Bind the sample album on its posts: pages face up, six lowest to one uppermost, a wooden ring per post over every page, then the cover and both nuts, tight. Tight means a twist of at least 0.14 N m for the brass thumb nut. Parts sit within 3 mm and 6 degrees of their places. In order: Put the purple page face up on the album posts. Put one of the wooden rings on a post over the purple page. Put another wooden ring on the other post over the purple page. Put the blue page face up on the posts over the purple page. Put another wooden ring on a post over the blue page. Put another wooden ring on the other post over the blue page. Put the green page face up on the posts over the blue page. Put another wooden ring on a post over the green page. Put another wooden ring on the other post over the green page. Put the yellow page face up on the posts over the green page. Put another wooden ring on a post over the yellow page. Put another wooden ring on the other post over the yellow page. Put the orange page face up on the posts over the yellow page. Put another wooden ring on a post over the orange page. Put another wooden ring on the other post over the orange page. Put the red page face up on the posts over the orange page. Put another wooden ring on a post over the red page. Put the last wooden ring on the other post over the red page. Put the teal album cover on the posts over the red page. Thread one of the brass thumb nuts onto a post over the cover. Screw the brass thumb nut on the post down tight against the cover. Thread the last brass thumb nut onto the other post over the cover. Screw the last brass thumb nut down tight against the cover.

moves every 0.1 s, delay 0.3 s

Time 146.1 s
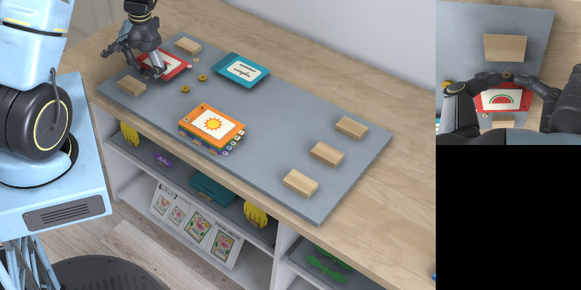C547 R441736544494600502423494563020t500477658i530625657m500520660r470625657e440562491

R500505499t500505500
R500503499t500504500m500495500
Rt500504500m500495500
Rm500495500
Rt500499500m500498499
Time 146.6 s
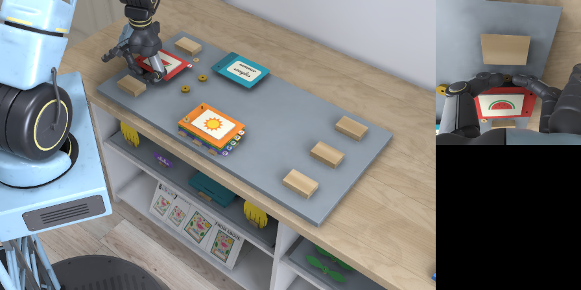C547 R441739544494600502423494563013t500480658i530625657m500517660r470625657e441565494

Rt500501499i500497503m500496497r500496504
Rt500501498i500493506m500495496r500493506
Rt500503499i500493506m500494497r500493506
R500497500i500492506r500492506
R500492500i500492506r500492506
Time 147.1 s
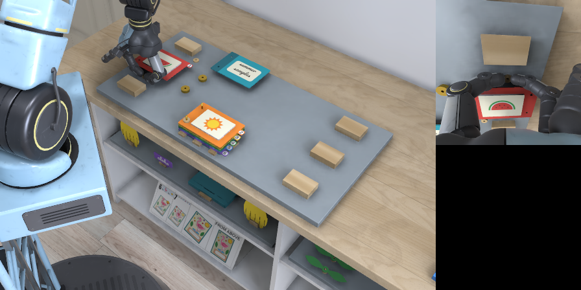C547 R441739544494600502423494563010t500481658i530625657m500514661r470624657e441565494

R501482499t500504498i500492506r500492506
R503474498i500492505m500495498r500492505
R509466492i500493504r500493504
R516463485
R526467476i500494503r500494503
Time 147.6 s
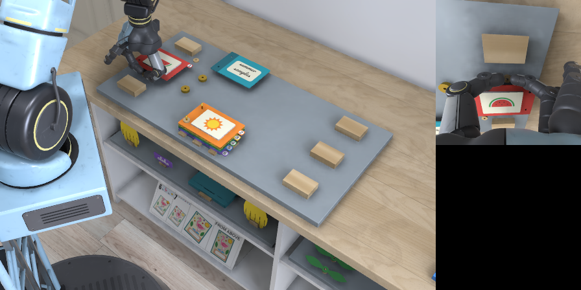C547 R441736544494600502423494563010t500481658i530613667m500514660r470612667e440563491

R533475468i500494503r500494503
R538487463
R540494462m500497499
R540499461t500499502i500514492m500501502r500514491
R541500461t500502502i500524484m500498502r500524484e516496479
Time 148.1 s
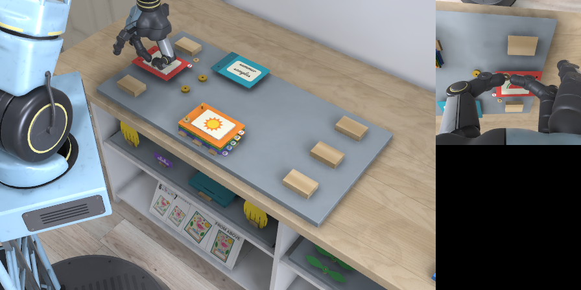C547 R451720535494600503423494563005t500483657i530603672m500511659r470603672e443552474

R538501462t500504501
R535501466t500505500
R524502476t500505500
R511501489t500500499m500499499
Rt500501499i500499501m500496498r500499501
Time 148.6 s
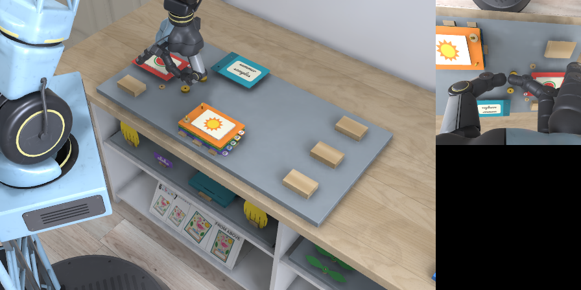C547 R472718515494600503423493563000t500485658i530621660m500508660r470621660e452549461

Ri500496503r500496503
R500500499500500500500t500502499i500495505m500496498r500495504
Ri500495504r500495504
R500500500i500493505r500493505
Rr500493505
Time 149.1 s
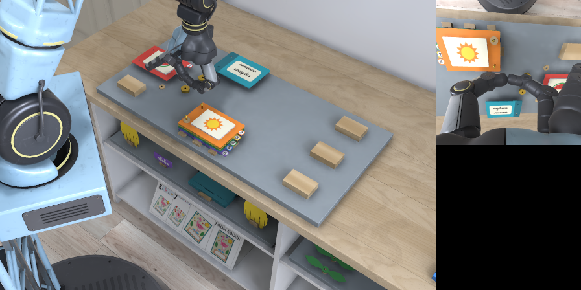C547 R478719509494600502423494563000t500487658i530623659m500507660r470623659e455549458

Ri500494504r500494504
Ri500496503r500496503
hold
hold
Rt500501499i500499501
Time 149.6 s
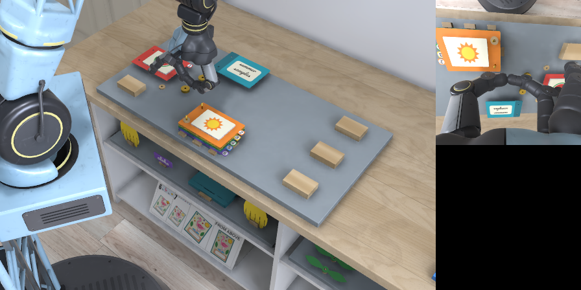C547 R478719509494600502423494563000t500487658i530614665m500507660r470613666e455549458

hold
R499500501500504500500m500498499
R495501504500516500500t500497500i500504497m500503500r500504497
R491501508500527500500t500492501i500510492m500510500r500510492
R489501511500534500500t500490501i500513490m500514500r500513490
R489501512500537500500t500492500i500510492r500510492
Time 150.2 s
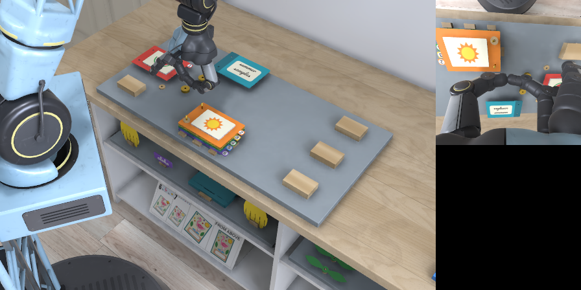C547 R478719509494600503424494565000t500487658i530611668m500507660r470611668e455549458

R488502512500539499500m500506500
R487502512500538499500
R487502511500538500500i500501499r500501499
R488502511500538500500i500502498
R488502511500538499500e471502519
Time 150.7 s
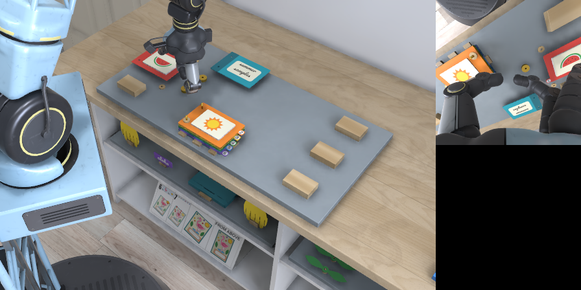C547 R473720515496600506473494596020t500478658i530624658m500520660r470624658e447548465

R487502512500538499500e469502520
R487502512500538499500t500501500e469503520
R488503512500538500500e470505520
R487504511500537500500
R488505511500537500500
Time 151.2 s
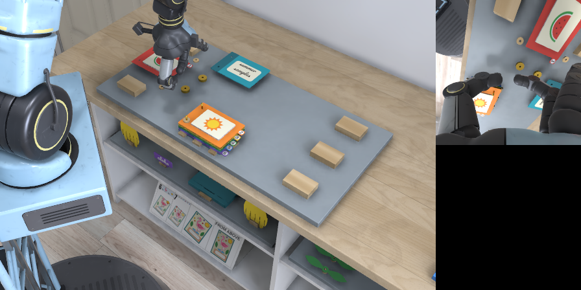C547 R467721520501600506540494591021t500477658i530623659m500520660r470625657e434549474

R488506511500538499500
R489508511499538499500
R489510511499538500500
R490511510500538500500i500503497
R492513508500538500500
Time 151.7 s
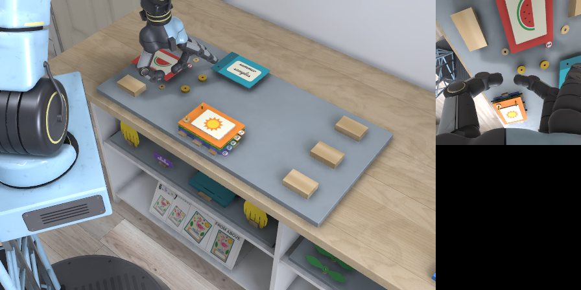C547 R461723526505600504589494546020t500477658i530623659m500521660r470625657e418552483

R493514506500537500500e473520524
R495516505500538500500e475521524
R497516504500534500500
R499516502500524500500
R500514500500512500500
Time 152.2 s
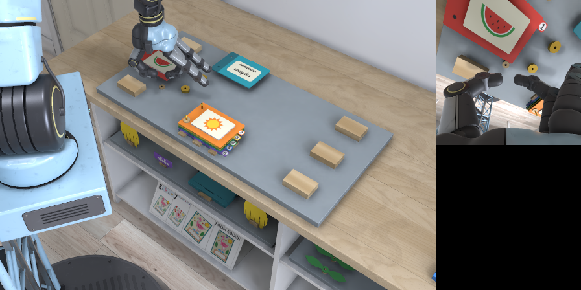C547 R456729530505600499598495479020t500477658i530622659m500521660r470625657e404561495

R499508499500504500500
hold
hold
R500500500
R501501500
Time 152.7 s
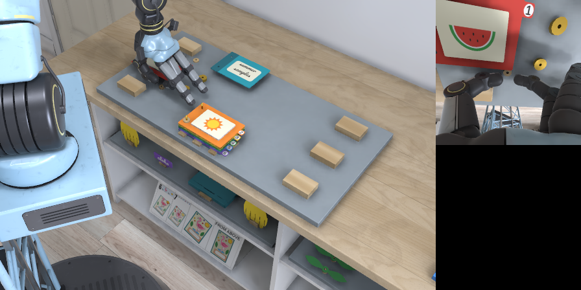C547 R455737531505600497583494445020t500477658i530622659m500521660r470625657e400568503

R501504500
R501506500t500502500i500502498m500498500
R501506500t500505500m500495500
R501504500
R500502500t500504500m500495500
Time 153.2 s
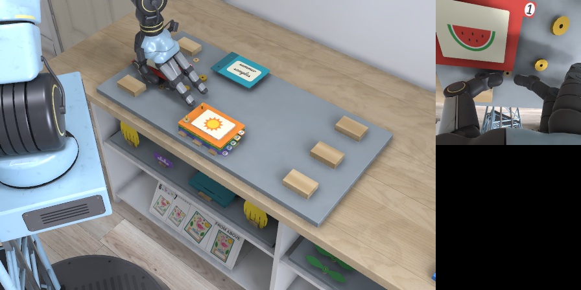C547 R455738531505600497584494445020t500477658i530622659m500520660r470625657e400569504

R500501500t500503500m500495500
Rt500503500m500495500
Rt500499499m500498498r500499501
Rt500501498i500499500m500495497r500494505
Ri500496503r500493506
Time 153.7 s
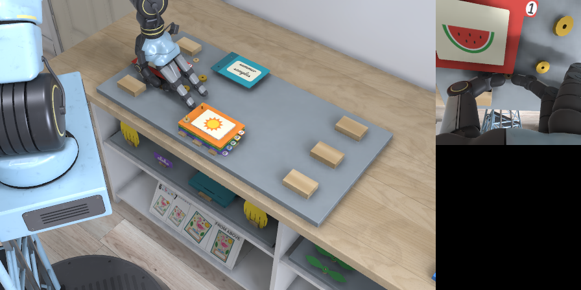C547 R455739532505600497584494445010t500482658i530621660m500515661r470625657e401570505

Rt500504498i500494505m500495498r500492506
R500499499i500496503r500492506
R500495499i500498501r500492506
R500488500i500498501r500492505
R499479500i500496502r500492505
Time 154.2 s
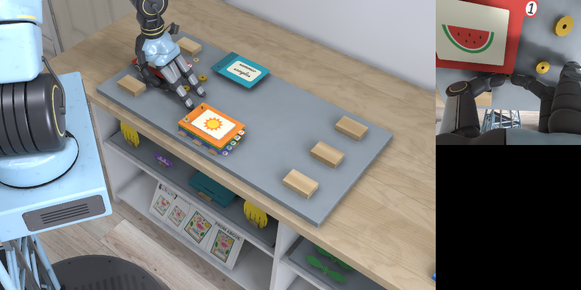C547 R455739532505600497584494445010t500481658i530614666m500514660r470617663e401570505

R500473499500497500500i500494504r500492505
R501474498500485500500i500493504r500493504
R503478497500473500500i500494504r500494504
R506481495500465500500
R508483493500463500500i500497502
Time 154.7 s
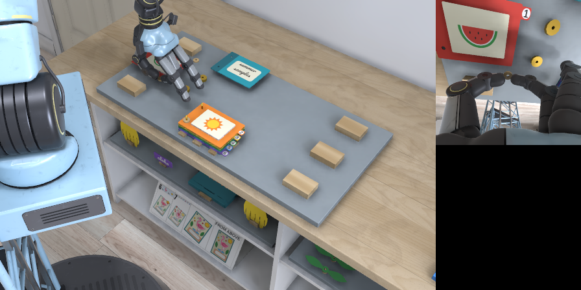C547 R455730531505600498585495448010t500481658i530608670m500515660r470605671e399565500

R510486490499463500500i500499500
R512489489499464500500e522486481
R513491488500464500500e524487480
R514492487500463500500i500498501r500500499
R515494486500463500500
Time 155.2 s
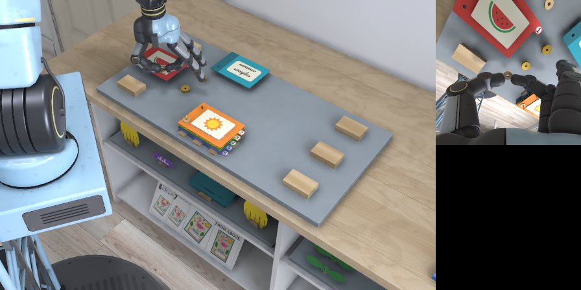C547 R459722528506600501599494508010t500481658i530602673m500515660r470601674e407555488

R515496486500463500500
R515498486500464500500
R515499486500463500500
R514499487500463501500
R515499487500463501500
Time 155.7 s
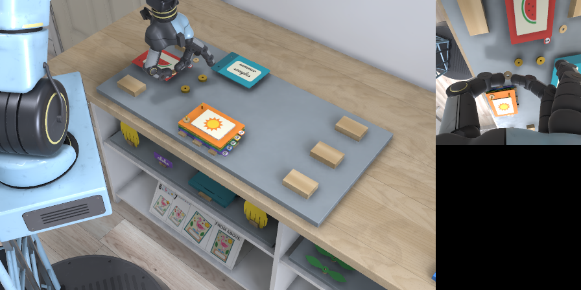C547 R466719522505600504573494568010t500482658i530601674m500515660r470600673e421549478

R515500486500464500500
R515501487500463500500
R515501487500463500500
R515501487500463500500e524500485
R514501486500463500500e523501485
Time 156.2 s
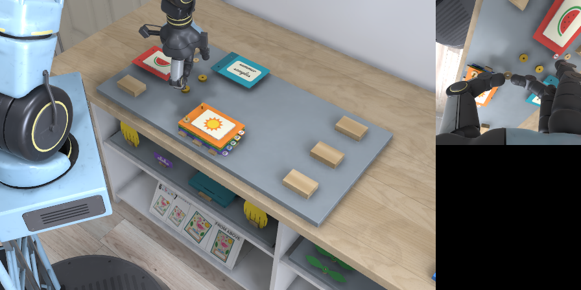C547 R474718515501600506516494599010t500482658i530601674m500515660r470600673e437547469

R514501487500463501500e523502485
R514502487500464501500
R513504488500465500500
R510508491501472500500
R506510495500481500500
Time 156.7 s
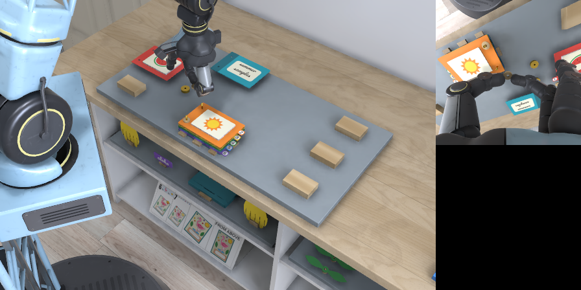C547 R481719509497600505451494587010t500482658i530601674m500515660r470600673e450548461

R503507498500491500500
hold
hold
R500500499500500500500
hold
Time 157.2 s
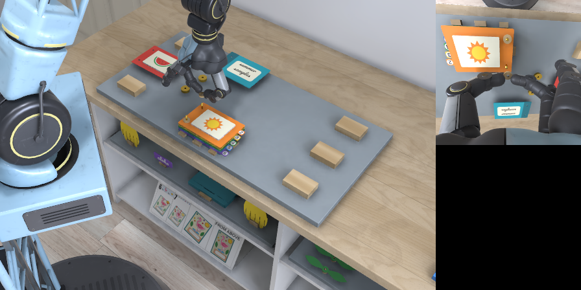C547 R485722506495600504423494564010t500482658i530601674m500515660r470600673e459550458

hold
R499503498
R498507497
R499509497
R500509499
R500508500
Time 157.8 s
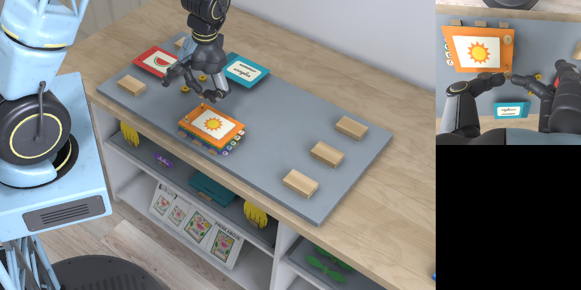C547 R485723505495600504423494564010t500482658i530601674m500515660r470600673e459551458

R500507500
R500506499
R500505499
R500506500
R500506500
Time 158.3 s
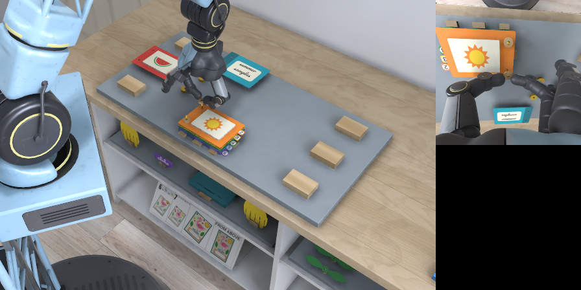C547 R484727505495600504423494564010t500482658i530601674m500515660r470600673e462553460

R500504500
hold
hold
R500503500
R500506500
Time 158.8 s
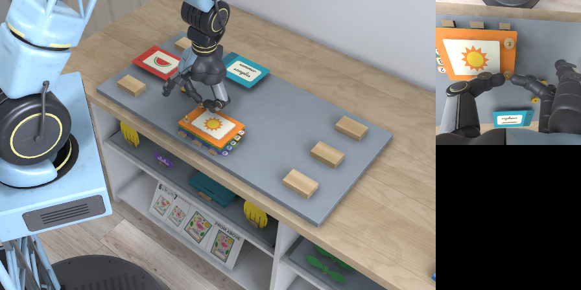C547 R484730504495600504423494564010t500482658i530601674m500515660r470600673e464555462

hold
hold
hold
hold
Rt500502499m500496497
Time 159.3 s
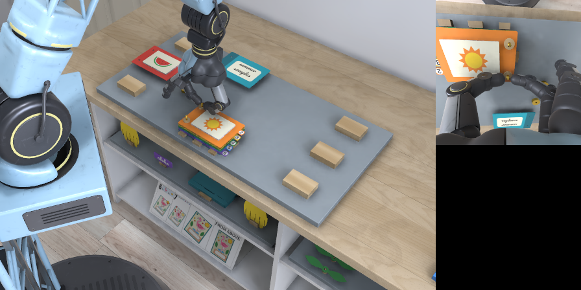C547 R484732505495600504423494564010t500482658i530601674m500515660r470600673e465556463

R500499500t500501500m500498499
Rt500499500m500501500
hold
Rt500499500
Rt500496500i500509495m500505500r500509495
R500499500t500496500i500516490m500506500r500516490
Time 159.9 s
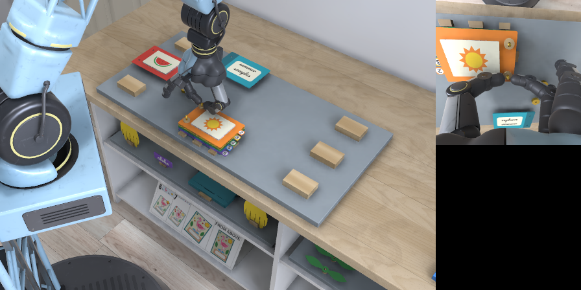C547 R484731505495600504423494564010t500481658i530601674m500515660r470600673e464555463

R500494500t500497500i500516489m500505500r500518488
R499488500t500501500i500514490m500501500r500515490
R495484506500507500500t500498500i500510492m500502500
R491485515500515500500t500494500m500505500r500505496
R486489525500523500500t500490501i500503497m500509500r500502498
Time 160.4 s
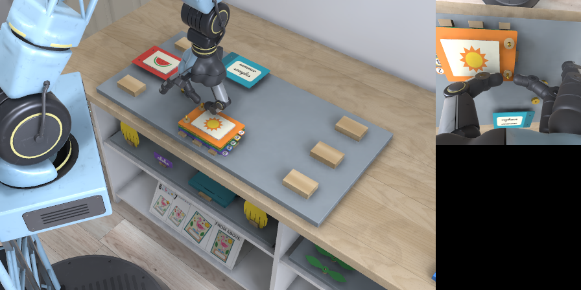C547 R484731505495600504423494564019t500478658i530614666m500520660r470614665e464555462

R483494530500527500500t500488502i500504496m500511500r500502498
R481497533500529500500t500488503m500512503
R480498534500529500500t500488508m500512508
R480499534500529500500t500491509m500510510e468503529
R480499533500529500500t500494507i500503497m500506507e467504528
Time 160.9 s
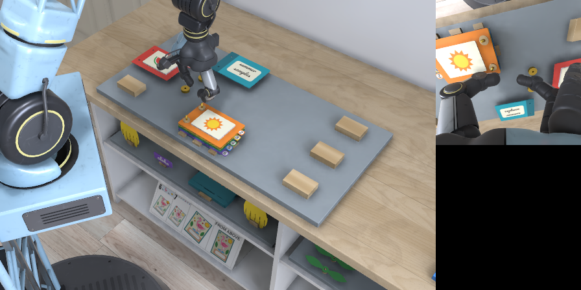C547 R479724513496600506445493583035t500470659i530621660m500528660r470624658e454552465

R479500534500529500500e468505527
R479500534500529500500t500497502
R480500534500530500500t500499500
R480500535500530499500t500501499i500503497
R479501536500531499500t500502498
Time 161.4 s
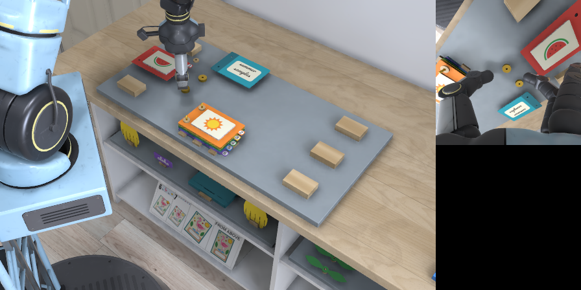C547 R469724530499600506494494600061t500457668i530621661m500542671r470624657e438553479

R479502533500529500500t500500499
R482503529500525500500i500503497
R487506521500519500500t500499500
R492509513501512500500i500503497
R497509505501506500500i500503497
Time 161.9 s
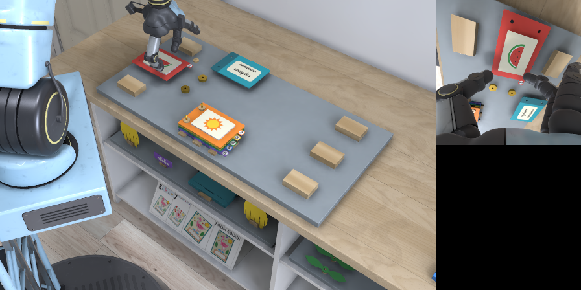C547 R458724548502600505546495588061t500457668i530619662m500542671r470624657e421558491

Ri500503497
hold
Ri500505496
R500500500
R500502500
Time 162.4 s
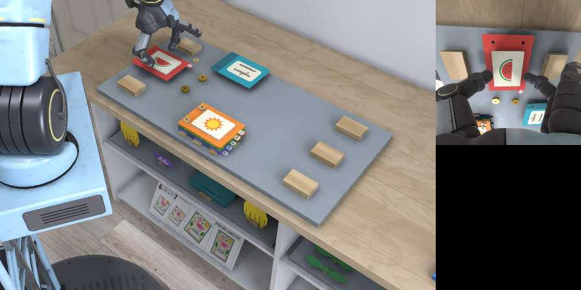C547 R454728554503600504564495577062t500456668i530616664m500542671r470624657e415563497

R500505501500498500500i500505496
R500508501i500504496
R499510500
R499510499t500502498i500503497m500499500
R500507499t500504499i500503497m500495499r500498501
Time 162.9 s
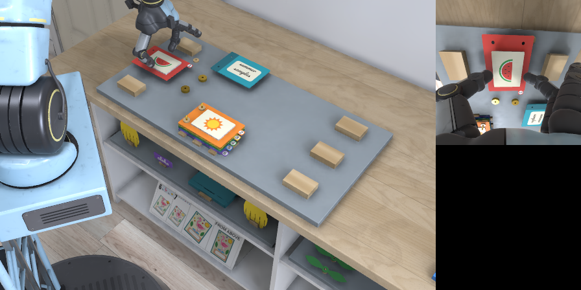C547 R454729554503600505563494578062t500456668i530621660m500542671r470624657e416563498

R501506500t500507499i500499500m500490498r500493506
R501506501t500510498i500496503m500484496r500493506
R501507500t500509498i500494505m500488497r500492506
Rt500504500m500495499r500492506
R500507499t500502500m500495499r500492506
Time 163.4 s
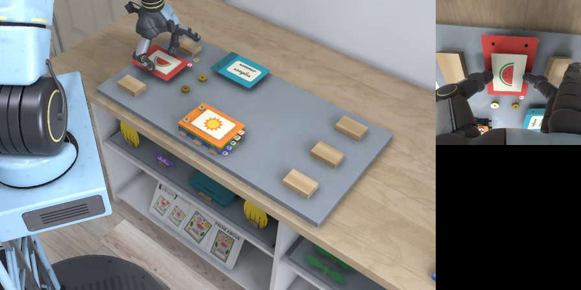C547 R453732554503600504562495578058t500458667i530619662m500539670r470622659e417565500

Rt500503500m500493498r500492505
R501506500t500504500m500491497r500492505
Rt500505499i500499501m500490496r500493504
Rt500506499i500498501m500489495r500492504
R501504500i500497502m500488495r500493504
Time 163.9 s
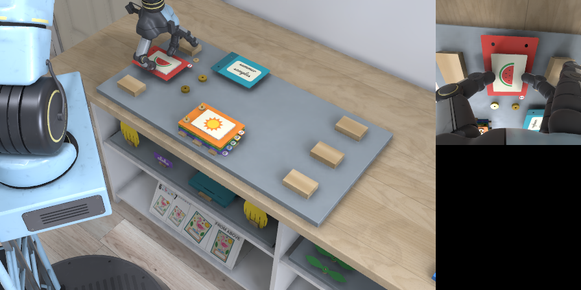C547 R453732554503600504562495578052t500462664i530613667m500537669r470610668e417565500

R501498500t500507498i500497502m500487495r500493503
R501491499i500495503r500495503
R502479496
R505471490e492482480
R513471477499500500500t500508497i500496502m500488496r500498501
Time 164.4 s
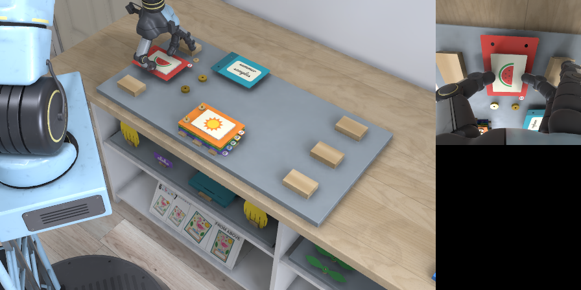C547 R453732554503600504562495578051t500462664i530610669m500536667r470599674e417565500

R520477465
R526485456499500501500i500496502
R528492452499501501500i500496502
R529498450
R528500450498500501500i500496502
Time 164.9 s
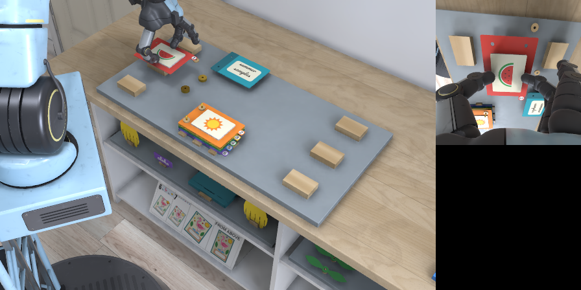C547 R458720546503600504562495578051t500461664i530603673m500536667r470595676e417556489

R528500450
R529500450e519494483
R529500450499501501500i500498501
R528500451498501501500
R528501452
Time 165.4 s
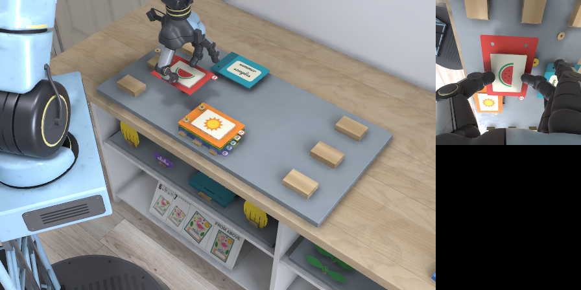C547 R473718521501600503562497578051t500461664i530598675m500536667r470595676e429550478

R526501455
R523502460499501500500
R519503466
R514506474
R510507482499500500500
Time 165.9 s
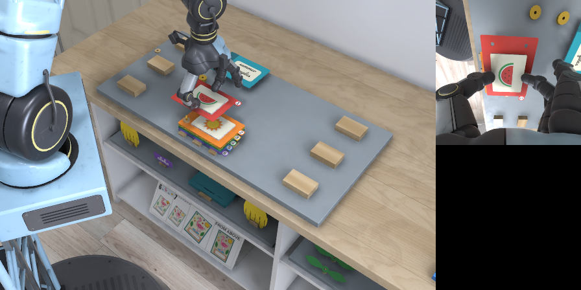C547 R488719497500600502563498578051t500461664i530597676m500536667r470595676e440548468

R506505491
R502501497499500500500
hold
hold
R497501504
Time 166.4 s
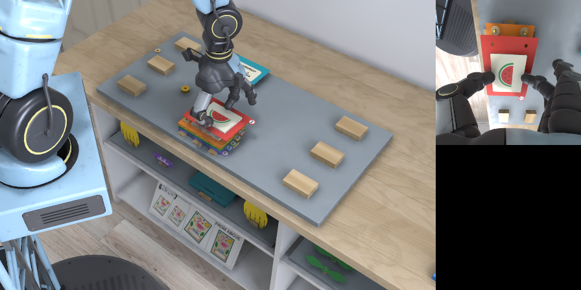C547 R495721485500600501563500577051t500461664i530597676m500536667r470595676e448548464

R494501507
R491502508
R491503507
R494505505
R496506504
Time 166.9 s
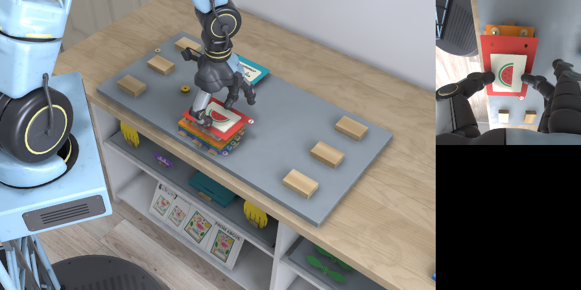C547 R494721486500600500563500577051t500461664i530597676m500536667r470595676e447549465

R498506502t500509496i500499500m500489496
R499505500
R500505500
R500506500t500508497i500499500m500488497
R500506500
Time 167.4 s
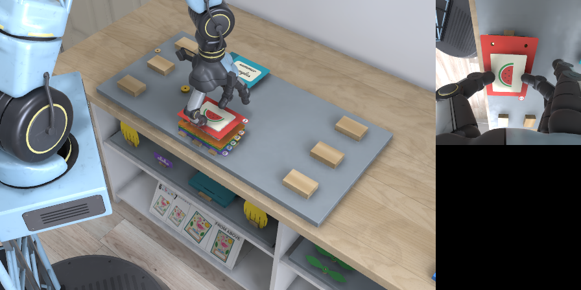C547 R491724489500600500563500577051t500461664i530596676m500536667r470595676e447550468

R500506500
hold
hold
hold
R500495499
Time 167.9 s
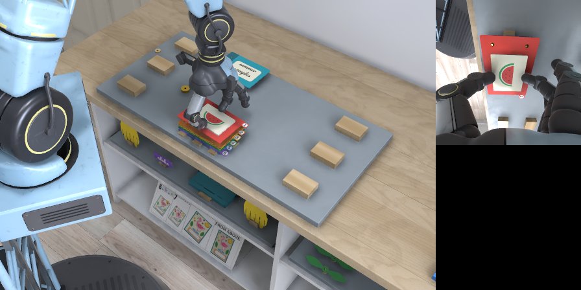C547 R491727489500600500563500577052t500462663i530594676m500537667r470595676e449551469

R500490500
R500488500
R501489499e489495497
R504493496499500498500
R507495493498500496500
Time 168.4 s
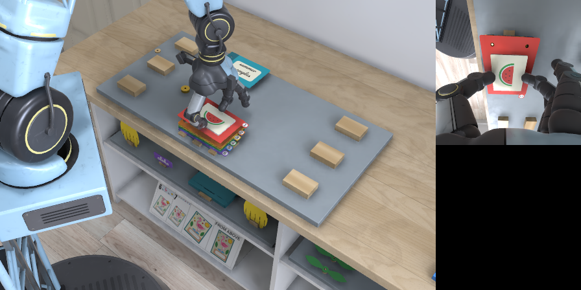C547 R491725489500600500563500577052t500462663i530594676m500537667r470595676e448550468

R508497491497500495500
R508498492497500495500
R504499495
hold
hold
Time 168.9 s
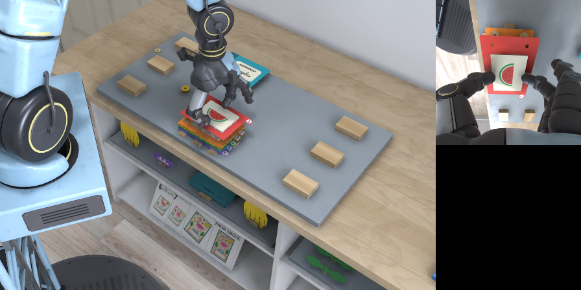C547 R494722486504600498563499577052t500462663i530594676m500537667r470595676e443549468

R500500500
hold
R497500502
R494501505
R492502507
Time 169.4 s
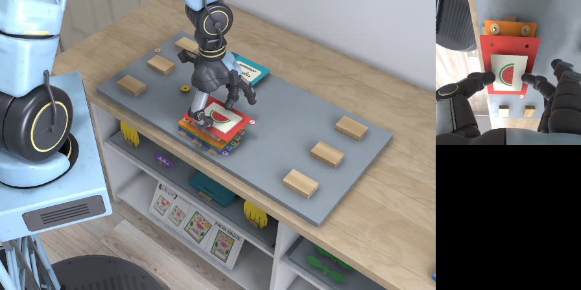C547 R495721485507600497563498577052t500462663i530594676m500537667r470595676e441549469

R492504507
R493505506
R495506504
R498505501
R500505500
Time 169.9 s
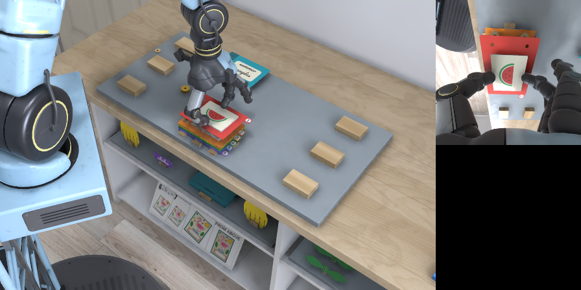C547 R492722487507600497563498577052t500462663i530594676m500537667r470595676e440549471

R500505500501500501500
R500506500
R501506500
R500506500
hold
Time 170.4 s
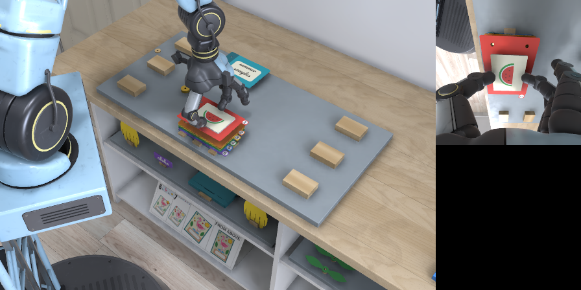C547 R491725488507600497563498577052t500462663i530594676m500537667r470595676e442551473

hold
R500500499
hold
hold
R500503500
